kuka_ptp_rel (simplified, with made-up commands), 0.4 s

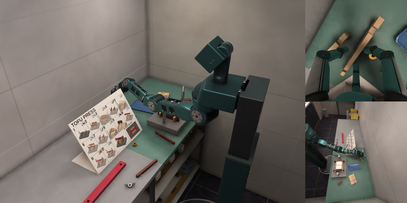R joints 21 67 37 26 -62 145, 736 -189 37, 15 3 -99, -97 -18 -16, 45, tips 0 -32 153, 27 15 153, -26 15 153. Torso joints 534. Base. Camera -171 987 1001, 40 -75 -53, -89 -47 -1

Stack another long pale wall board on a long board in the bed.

PTP_REL {A1 -0.06, A2 0.42, A3 -1.59, A4 0.25, A5 1.07, A6 -0.54}
GRIP(46.1)
